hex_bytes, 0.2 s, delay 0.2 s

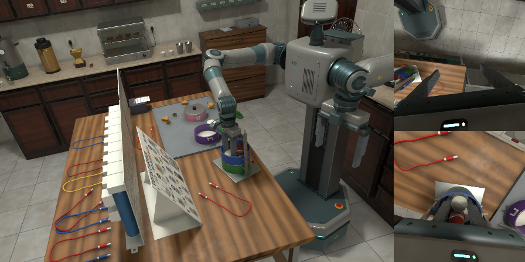R 63 826 1073, 0 100 0, -50 0 86, 47. L 390 610 755, 0 100 0, 50 0 -87, 128. Base. Camera 915, -6 53 84, 99 11 0

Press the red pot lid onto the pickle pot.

8048037CF800800800845800800800800800800000800800800
